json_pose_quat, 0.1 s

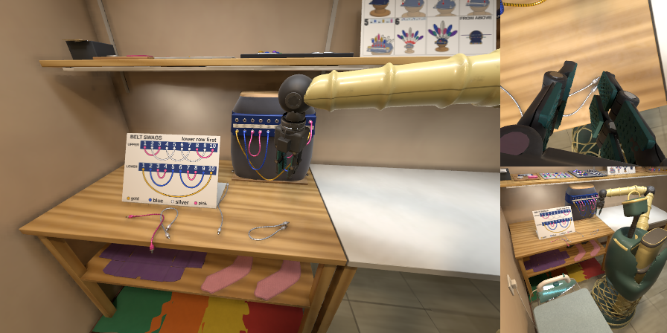R 605 -209 1024, 21 -7 -97, -74 -67 -11, 28. Head -9 28. Camera 140 -15 1290, 87 -14 -47, -16 -99 0
{"arm": {"position": [0.605, -0.209, 1.024], "rotation": [0.010, -0.906, 0.407, -0.112], "gripper": 0.028}, "head": [-0.157, 0.489]}

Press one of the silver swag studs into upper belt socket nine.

{"arm": {"position": [0.580, -0.189, 0.968], "rotation": [0.013, -0.879, 0.472, -0.069]}}
